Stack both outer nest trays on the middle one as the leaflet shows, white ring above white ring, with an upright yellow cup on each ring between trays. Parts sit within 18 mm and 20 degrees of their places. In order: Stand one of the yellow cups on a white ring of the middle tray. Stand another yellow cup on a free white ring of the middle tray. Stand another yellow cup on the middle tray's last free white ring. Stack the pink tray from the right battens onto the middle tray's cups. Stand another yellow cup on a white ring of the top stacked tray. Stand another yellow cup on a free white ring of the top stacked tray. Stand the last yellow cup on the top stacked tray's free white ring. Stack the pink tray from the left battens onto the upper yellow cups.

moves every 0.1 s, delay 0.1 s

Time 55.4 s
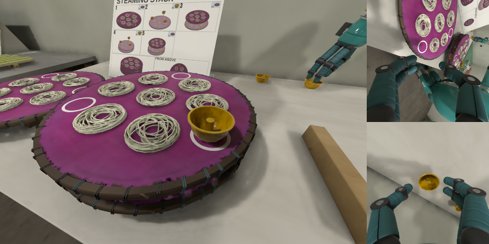C539 R613533357490598518410499457062t500460645i512539646m488539646e616457273 L364507298569571514569429515045t500531646i512470647m488470647e362442230 E500538

R499515502t500512500i500488500m500488500
R499507501t500512500i500488500m500488500
Rt500502500i500498500m500498500
Rt500503500i500497500m500497500
Rt500504500i500497500m500497500
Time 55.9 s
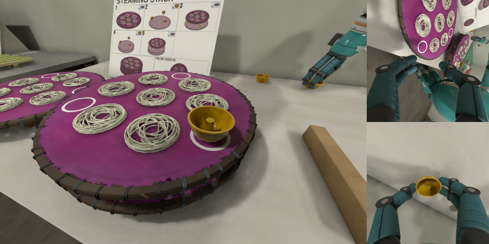C539 R612538358490598519410499457044t500469645i512530647m488530646e615461275 L364507298569571514569429515045t500531646i512470647m488470647e362442230 E500538

hold
R500498500t500501500i500499500m500499500
R500490500t500502499i500498499m500498499
R497480499
R482473496500498500500t500504499i500497499m500497499
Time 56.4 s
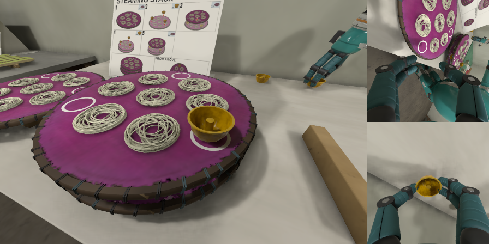C539 R612535358490598519410499457039t500472645i512528646m488528646e615460274 L364507298569571514569429515045t500531646i512470647m488470647e362442230 E500538

R464471492500496500500i500497500m500498500
R452474488500495500500e504476494
R446479486500495500500
R444483486500495500500m500497500
R443486486499495501500
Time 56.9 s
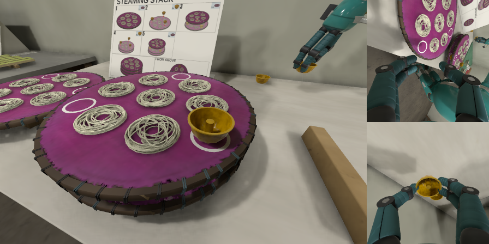C539 R590522352489598519413500450038t500472645i512528647m488528646e618449271 L364508298569571514569429515045t500531646i512470647m488470647e362443230 E500538

R442486486499495501500
R441488485499494500500
R442489485500494500500
R441490485500495501500e483492514
R441491485500495501500e478491517
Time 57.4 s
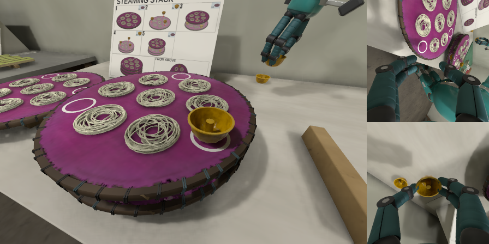C539 R555515342487598517419500441038t500472645i512527647m488527647e611443277 L364508298569571514569429515045t500531646i512470647m488470647e362443230 E500538

R442492485499495500500
R441492485499495500500
R442494485500495501500
R441494485500495501500
R441496485500494500500
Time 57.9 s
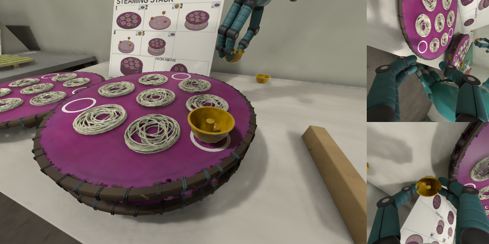C539 R523511334486598515425500434038t500472645i512527647m488527647e595441287 L364508298569571514569429515045t500531646i512470647m488470647e362443230 E500538

R443498486500495500500e460497517
R448501486500496500500e461497514
R460502489
R474504493500499501500
R487503497
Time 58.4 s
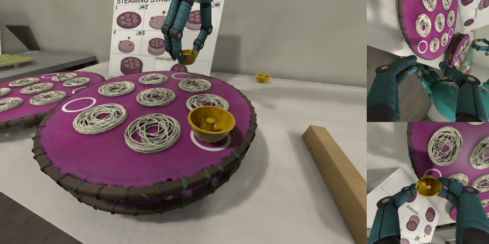C539 R498511327485598515429500429038t500472645i512527647m488527647e577441294 L364507298569571514569429515045t500531646i512470647m488470647e362442230 E500538

R497501499
hold
hold
R500505500
R501510500
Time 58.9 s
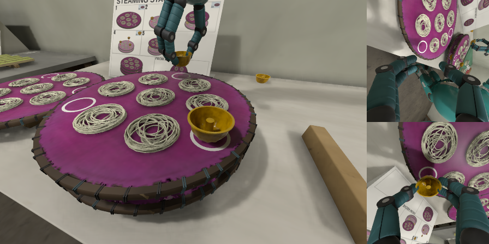C539 R497512327485598515429500429038t500472645i512527647m488527647e576441294 L364507298569571514569429515045t500531646i512470647m488470647e362442230 E500538

R501512500
R500512500t500502500m500498500
R500509500500500499500t500501500i500499500m500499500
R500505500t500499500i500501500m500501500
Rt500498500i500502500m500502500
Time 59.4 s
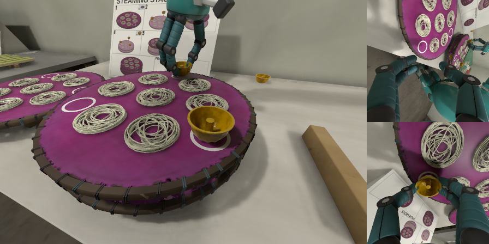C539 R498517327485598515429500429039t500472645i512528647m488527647e576444295 L364507298569571514569429515045t500531646i512470647m488470647e362442230 E500538

R500501500t500497500i500504500m500504500
Rt500496500i500505500m500505500
Rt500493500i500507500m500507500
Rt500494500
hold
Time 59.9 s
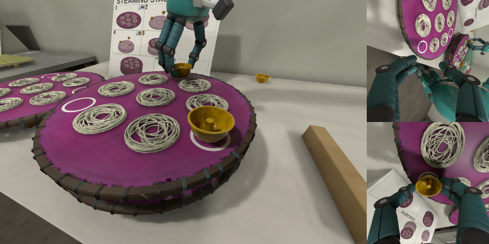C539 R498518327485598515429500429051t500466645i512534647m488534647e576444295 L364507298569571514569429515045t500531646i512470647m488470647e362442230 E500538

R500498500t500496500i500503500m500503500
R501488500t500496500i500504500m500504500
R505478503500501500500
R522479513500505501500
R543487523500508500500
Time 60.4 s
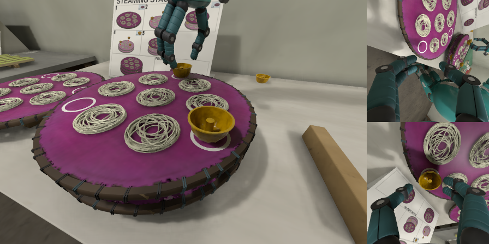C539 R502511329486598515427500431062t500460645i512539647m488539647e579441293 L364507298569571514569429515045t500531646i512470647m488470647e362442230 E500538

R555498529500509500500
R557506531500509500500e530503489
R558511531500509500500e527505489
R558512531500509500500
R558515531500510500500
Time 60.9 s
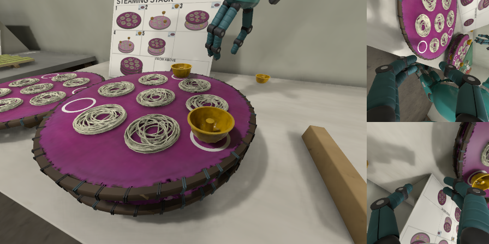C539 R529513344488598517417499443062t500460645i512539647m488539647e593442288 L364508298569571515569429515045t500531646i512470647m488470647e362443230 E500538

R557516531500510500500
R556517530500509500500
R556518529501509500500
R554519528501510499500
R551519527501509499500
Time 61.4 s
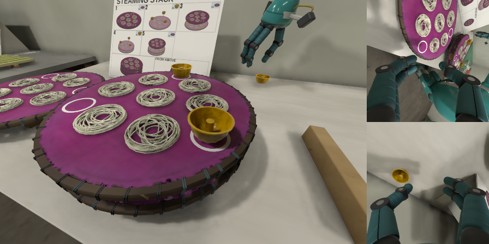C539 R563523363491598519408499461062t500460645i512539647m488539647e600452285 L364508298569571514569429515045t500531646i512470647m488470647e362443230 E500538

R539517521500505500500
R526513514500502500500
R513506507
hold
R500500500
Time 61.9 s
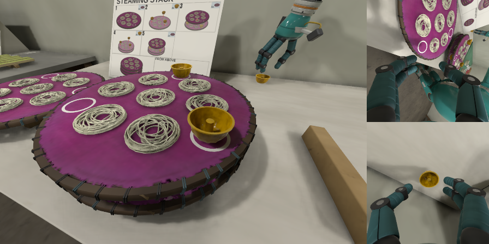C539 R576529370491598519406498466062t500460645i512539647m488539647e598457287 L364508298569571514569429515045t500531646i512470647m488470647e362443230 E500538

hold
R500502500
R499508501
R498516502500500499500
R498521503
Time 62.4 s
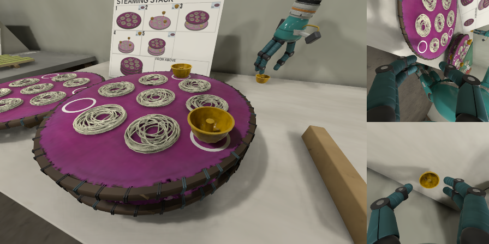C539 R575532370492598520406499466062t500460645i512539647m488539647e597459288 L364508298569571514569429515045t500531646i512470647m488470647e362443230 E500538

R498521504t500504500i500496500m500496500
R499514503t500512500i500488500m500488500
R499507501t500512500i500488500m500488500
Rt500502500i500498500m500498500
Rt500504499i500497499m500496499
